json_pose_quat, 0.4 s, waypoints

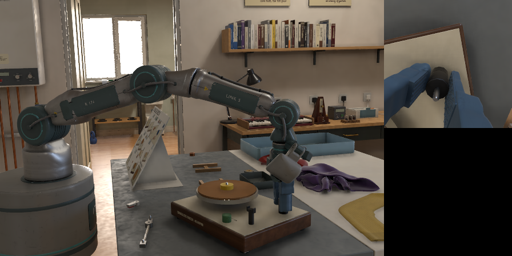R 698 -370 73, 1 -2 -100, -5 -100 2, 24. Base. Camera 293 -1330 460, 16 97 -16, 99 -17 -3
{"arm": {"position": [0.698, -0.370, 0.073], "rotation": [0.008, 1.000, -0.023, 0.003], "gripper": 0.024}, "base": [0.000, 0.000, 0.000]}

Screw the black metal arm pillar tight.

{"arm": {"position": [0.697, -0.369, 0.073], "rotation": [0.007, 0.997, -0.074, 0.002], "gripper": 0.000}}
